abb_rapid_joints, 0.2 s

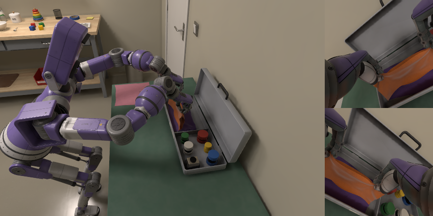R joints 129 24 -78 74 -121 77 -130, 706 -82 925, 5 0 -100, 100 0 5, 0, tips 16 36 124, 24 47 125, 5 47 125, -10 43 56. L joints 135 25 -89 74 66 -71 53, 707 87 922, 4 0 -100, -100 0 -4, 0, tips 16 -39 124, 24 -53 125, 6 -51 125, -10 -44 55. Torso joints 262. Base. Camera 456 -856 1613, 13 76 -64, 99 -17 0
T_ROB_R: MoveAbsJ [129.2,24.2,-78.3,74.1,-121.2,76.7,-130.0], vmax, fine, tool0;
T_ROB_R: g_MoveTo 0.0;
T_ROB_R: Set_thumb [15.6,35.7,124.2];
T_ROB_R: Set_index [24.5,47.5,124.8];
T_ROB_R: Set_middle [5.4,46.5,124.7];
T_ROB_R: Set_ring [-9.9,42.8,55.7];
T_ROB_L: MoveAbsJ [135.1,25.1,-88.9,73.9,65.7,-71.5,52.6], vmax, fine, tool0;
T_ROB_L: g_MoveTo 0.0;
T_ROB_L: Set_thumb [16.4,-39.4,123.7];
T_ROB_L: Set_index [24.5,-53.0,125.4];
T_ROB_L: Set_middle [5.8,-51.0,124.6];
T_ROB_L: Set_ring [-9.9,-43.6,55.4];
Set_torso [262.3];
Set_base [0.0,0.0,0.0];

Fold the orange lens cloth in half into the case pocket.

T_ROB_R: MoveAbsJ [128.1,22.1,-79.0,69.0,-122.3,73.4,-132.0], vmax, fine, tool0;
T_ROB_R: g_MoveTo 0.2;
T_ROB_R: Set_thumb [16.5,47.1,120.4];
T_ROB_R: Set_index [22.1,41.6,122.8];
T_ROB_R: Set_middle [5.2,41.9,122.4];
T_ROB_R: Set_ring [-9.9,42.8,55.6];
T_ROB_L: MoveAbsJ [134.0,23.4,-90.3,69.6,65.1,-67.6,51.3], vmax, fine, tool0;
T_ROB_L: Set_thumb [16.3,-50.2,119.7];
T_ROB_L: Set_index [22.0,-46.6,123.2];
T_ROB_L: Set_middle [5.5,-46.1,122.1];
T_ROB_L: Set_ring [-9.8,-42.9,55.6];
Set_base [0.1,-0.1,0.0];
